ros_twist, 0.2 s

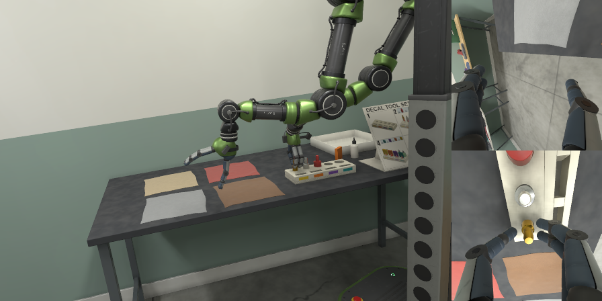R 402 210 866, -3 1 -100, -94 34 3, 31, tips 0 -25 145, 12 24 147, -12 24 146. L 337 696 970, 34 62 -70, -33 -62 -71, 126, tips 0 75 145, 12 -74 147, -12 -74 147. Base. Camera -679 1208 1331, 83 -50 -25, -54 -84 -12

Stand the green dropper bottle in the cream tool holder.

right_twist: {linear: {x: 0.008, y: -0.004, z: 0.165}, angular: {x: -0.05, y: -0.04, z: 0.00}}
right_gripper: {position: 0.034}
right_thumb: {thumb_x: 0.000, thumb_y: -0.008, thumb_z: 0.000}
right_index: {index_x: 0.000, index_y: 0.007, index_z: 0.000}
right_middle: {middle_x: 0.000, middle_y: 0.000, middle_z: 0.000}
left_twist: {linear: {x: 0.000, y: 0.000, z: 0.000}, angular: {x: 0.00, y: 0.00, z: 0.00}}
left_gripper: {position: 0.126}
left_thumb: {thumb_x: 0.000, thumb_y: 0.000, thumb_z: 0.000}
left_index: {index_x: 0.000, index_y: 0.000, index_z: 0.000}
left_middle: {middle_x: 0.000, middle_y: 0.000, middle_z: 0.000}
cmd_vel: {linear: {x: 0.000, y: 0.000}, angular: {z: 0.00}}
